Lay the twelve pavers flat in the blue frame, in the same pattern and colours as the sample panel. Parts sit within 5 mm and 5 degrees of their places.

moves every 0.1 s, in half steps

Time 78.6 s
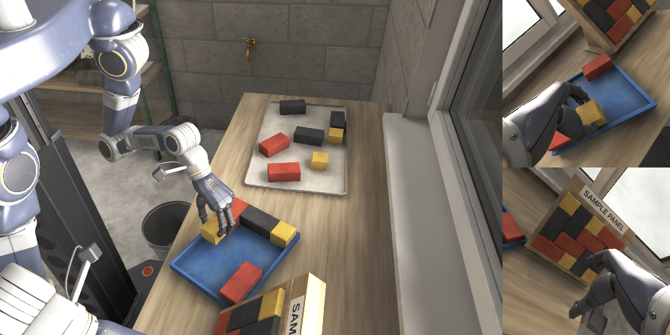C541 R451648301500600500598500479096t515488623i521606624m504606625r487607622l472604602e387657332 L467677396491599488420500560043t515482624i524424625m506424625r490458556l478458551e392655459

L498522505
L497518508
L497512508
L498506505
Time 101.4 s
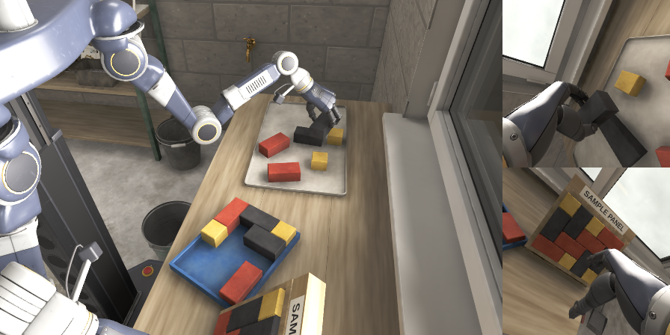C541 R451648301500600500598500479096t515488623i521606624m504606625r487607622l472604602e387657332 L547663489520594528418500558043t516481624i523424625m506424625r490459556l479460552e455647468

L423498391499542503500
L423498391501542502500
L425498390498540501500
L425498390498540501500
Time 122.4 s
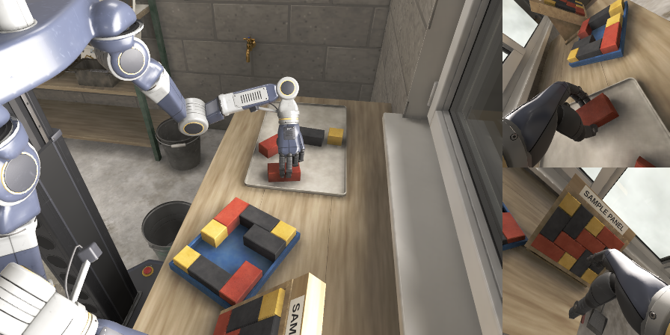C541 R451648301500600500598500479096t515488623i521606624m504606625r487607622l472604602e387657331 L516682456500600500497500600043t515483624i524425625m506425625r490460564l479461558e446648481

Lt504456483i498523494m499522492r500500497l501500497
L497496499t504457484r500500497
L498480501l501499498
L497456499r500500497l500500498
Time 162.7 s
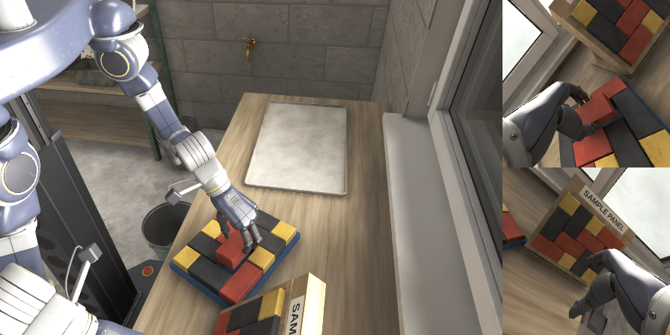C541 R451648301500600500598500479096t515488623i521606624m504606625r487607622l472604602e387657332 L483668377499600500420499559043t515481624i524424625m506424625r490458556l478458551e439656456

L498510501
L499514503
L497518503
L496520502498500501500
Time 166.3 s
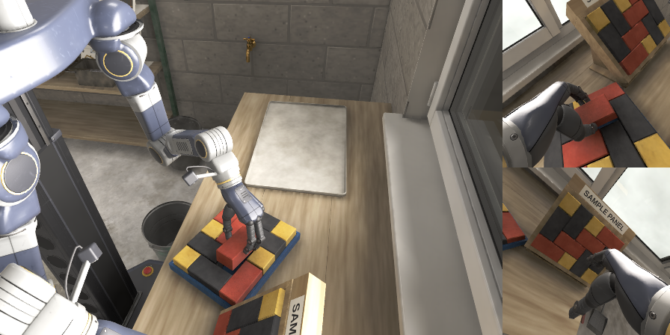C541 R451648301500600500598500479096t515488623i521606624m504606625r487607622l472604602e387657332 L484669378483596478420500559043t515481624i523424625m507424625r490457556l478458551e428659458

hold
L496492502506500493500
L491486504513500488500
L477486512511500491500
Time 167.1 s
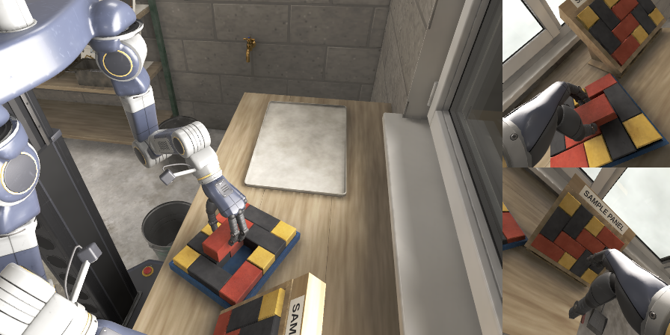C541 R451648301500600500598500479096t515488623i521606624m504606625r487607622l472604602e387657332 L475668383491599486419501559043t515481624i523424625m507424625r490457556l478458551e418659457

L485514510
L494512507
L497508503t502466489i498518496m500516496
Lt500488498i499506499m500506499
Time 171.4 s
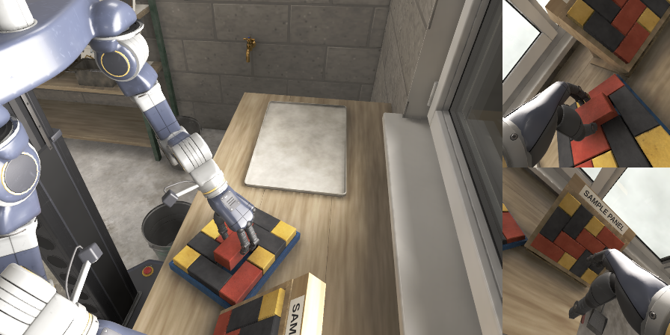C541 R451648301500600500598500479096t515488623i521606624m504606625r487607622l472604602e387657332 L482669377499600500420499560043t516481624i524423625m507423625r490458556l478459551e437657456

hold
L499498503
hold
hold
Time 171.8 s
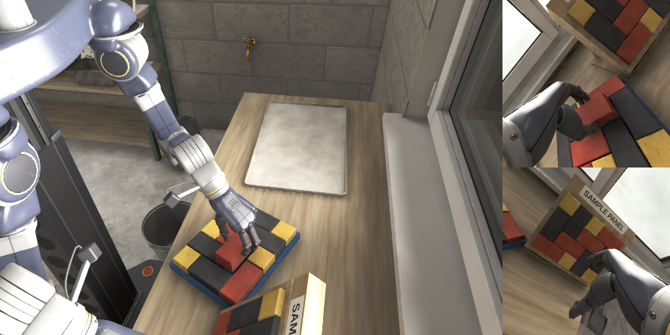C541 R451648301500600500598500479096t515488623i521606624m504606625r487607622l472604602e387657332 L483670377500600500420500559043t516481624i524423625m507423625r490458556l478458551e437657456

L499498503495500504500
L502498504491500506500
L500500506493500505500
L500504504
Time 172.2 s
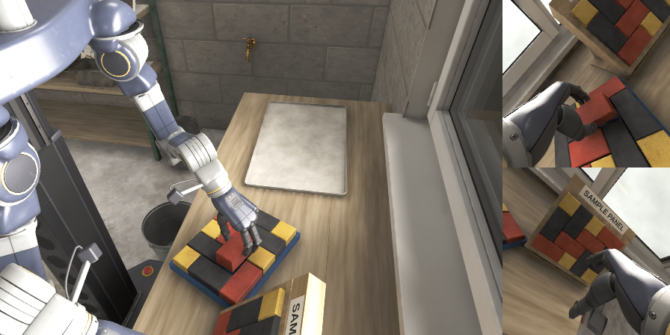C541 R451648301500600500598500479096t515488623i521606624m504606625r487607622l472604602e387657332 L483670377497600496419500559043t516481624i524423625m507423625r490458556l478458551e435657457

L498504501502500499500
L498502501503500497500
L498502501505500496500
L496508502505500496500
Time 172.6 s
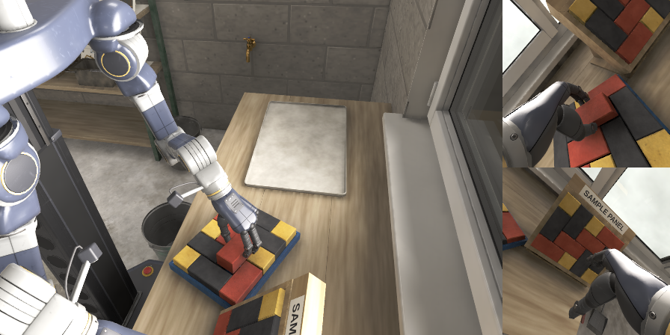C541 R451648301500600500598500479096t515488623i521606624m504606625r487607622l472604602e387657332 L483672377498600498419500559043t516481624i524423625m507423625r490458556l478458551e435657457

L496514500503500497500
L498516501
L498516501
L499512503
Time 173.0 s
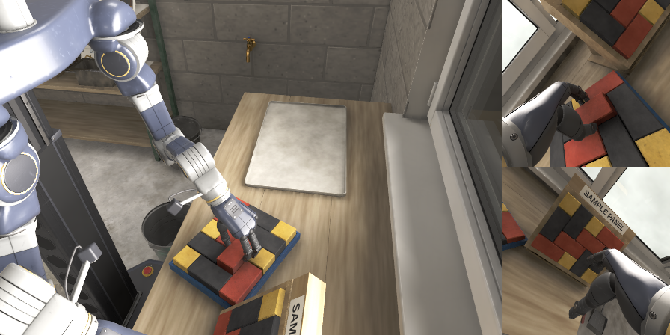C541 R451648301500600500598500479096t515488623i521606624m504606625r487607622l472604602e387657332 L483676377499600499419500559043t516481624i524423625m507423625r490458556l478458551e432658457

L499506503
hold
hold
L498504501t501477494i499512498m499512497
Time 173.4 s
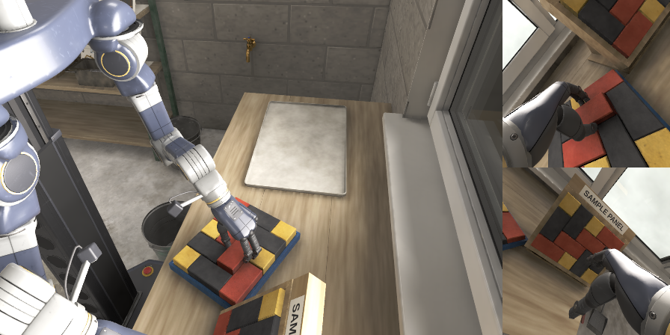C541 R451648301500600500598500479096t515488623i521606624m504606625r487607622l472604602e387657332 L483677377500600499419500559043t516481624i524423625m507423625r490458556l478458551e431658457

Lt499500500i500501500m500501500
Lt500501500i500498500m500498500
Lt500502500i500497500m500497500
Lt500502500i500496500m500496500
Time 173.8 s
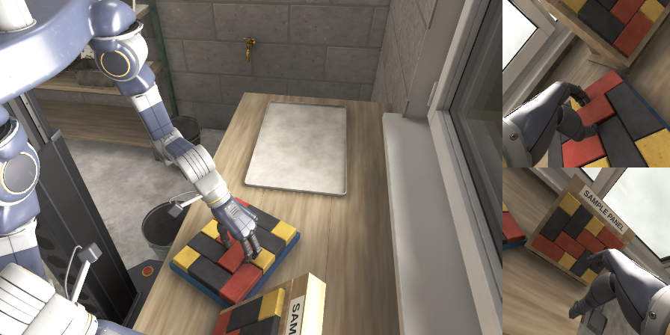C541 R451648301500600500598500479096t515488623i521606624m504606625r487607622l472604602e387657332 L483677377500600499419500559047t515484625i524422625m507422625r490458556l478458551e431658457

Lt500508499i500493500m500493500r500501502l500501501
Li500492500m500492500r500501506l501503503
Lt500507500i500493500m500492501r500501505l501502505
L499492503t500507501i500487500m500487501
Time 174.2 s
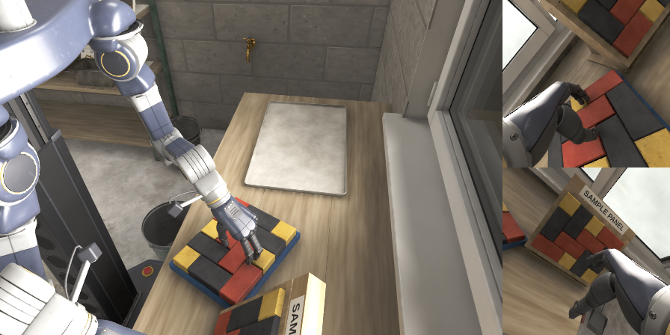C541 R451648301500600500598500479096t515488623i521606624m504606625r487607622l472604602e387657332 L483677377500600499419500559061t515491624i524415625m506416625r490459560l479461554e431658457

L499476503t500508500i500483499m500482500r500500502l500500502
L499454503t500506500i500493500m500491500r500500502l500500502
L497434503i500502500m500501500
L496424510i500507500m500507500r500500502
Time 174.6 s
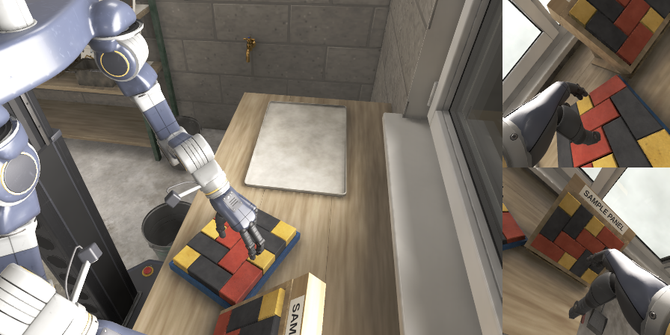C541 R451648301500600500598500479096t515488623i521606624m504606625r487607622l472604602e387657332 L483667377500600499419500559080t515498624i524404625m507403625r490459563l478461557e438657456

L494418522r500500502l501500502e559480491
L492426540i500502500r500500502
L491442562r500500502
L487462579l500500501
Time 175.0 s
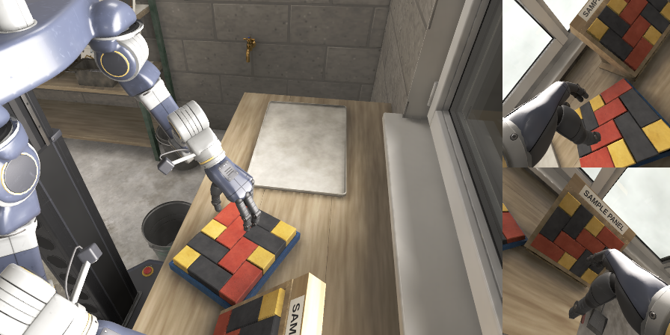C541 R451648301500600500598500479096t515488623i521606624m504606625r487607622l472604602e387657332 L481652386500600499419500559076t515499624i524408625m507408625r490459565l479461559e445654456

L483484587r500501501
L484498582
L486500572
L489500558502500499500
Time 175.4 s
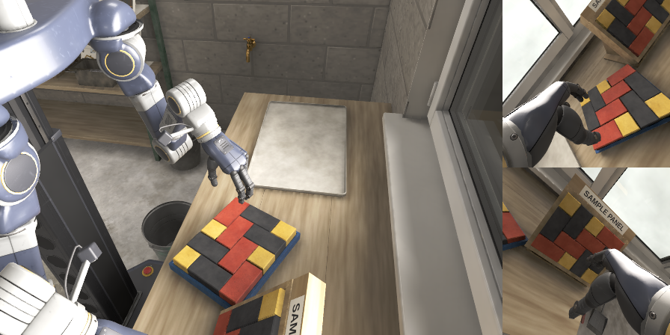C541 R451648301500600500598500479096t515488623i521606624m504606625r487607622l472604602e387657332 L478649401500600499419500559075t515499624i524408625m507408625r490460566l478461559e431658460

L492500540
L496500523
L497500510
hold
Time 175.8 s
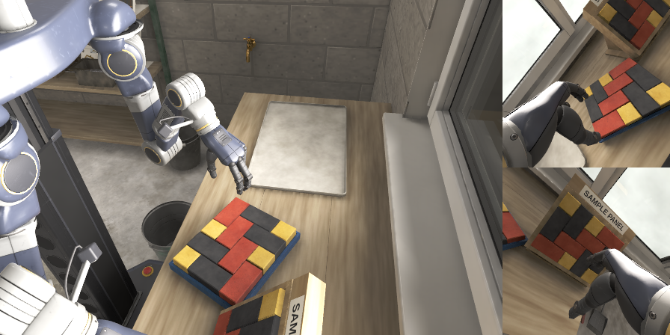C541 R451648301500600500598500479096t515488623i521606624m504606625r487607622l472604602e387657331 L477649409500600499419500559075t515499624i524408625m507408625r490460566l478461559e425659459

hold
hold
hold
L498500501
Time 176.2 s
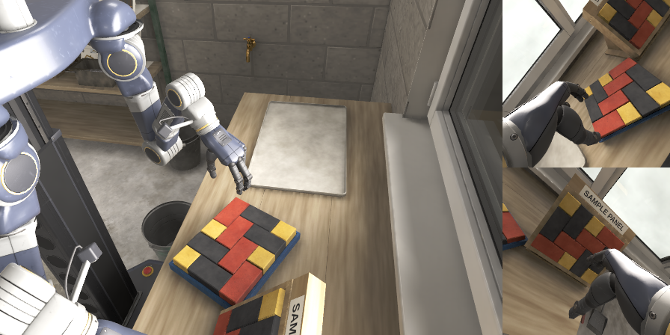C541 R451648301500600500598500479096t515488623i521606624m504606625r487607622l472604602e387657331 L477649409500600500419500559075t515499624i524408625m507408625r490460566l478461559e425659459

hold
hold
hold
hold
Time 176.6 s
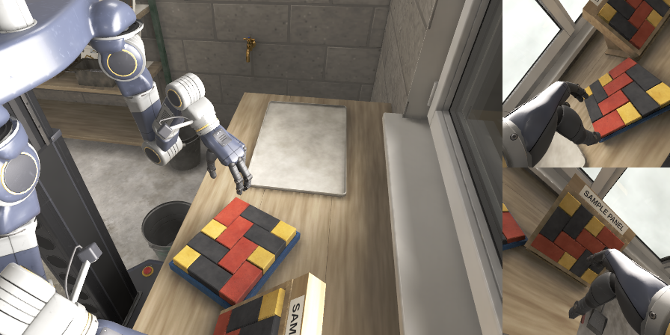C541 R451648301500600500598500479096t515488623i521606624m504606625r487607622l472604602e387657331 L477650409500600500419500559075t515499624i524408625m507408625r490460566l478461559e425659459

done
